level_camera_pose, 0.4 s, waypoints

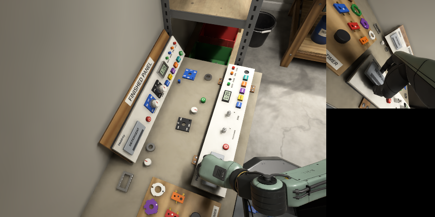R 101 747 185, 15 91 38, -93 0 37, 28, tips 20 24 148, 20 88 150, 8 54 76, -14 51 67. Camera 1646, -9 85 51, 99 10 0
R525687296515591538407500537028t500500500i500500500m500500500r500500500

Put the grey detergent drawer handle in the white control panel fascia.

R525687296515591538407500537030t500498500i500502500r500499500
